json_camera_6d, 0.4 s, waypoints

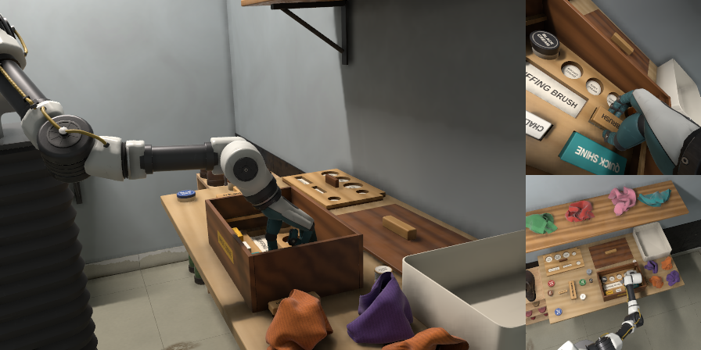R 51 164 1007, -4 98 21, 95 -3 31, 28, tips 16 25 124, 24 68 126, 6 68 126, -10 43 56, -22 42 51. Base. Camera 476, -6 -96 -27
{"arm": {"position": [0.051, 0.164, 1.007], "rotation": [-0.312, -0.214, 0.926, 0.949, -0.030, 0.313], "gripper": 0.028, "thumb": [0.016, 0.025, 0.124], "index": [0.024, 0.068, 0.126], "middle": [0.006, 0.068, 0.126], "ring": [-0.010, 0.043, 0.056], "little": [-0.022, 0.042, 0.051]}, "base": [0.000, 0.000, 0.000]}

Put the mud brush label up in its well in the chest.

{"arm": {"position": [0.051, 0.164, 1.007], "rotation": [-0.311, -0.214, 0.926, 0.950, -0.029, 0.312], "gripper": 0.037, "thumb": [0.016, 0.019, 0.124], "index": [0.025, 0.074, 0.126], "middle": [0.006, 0.074, 0.126], "ring": [-0.010, 0.042, 0.056], "little": [-0.021, 0.042, 0.051]}, "base": [0.000, 0.000, 0.000]}
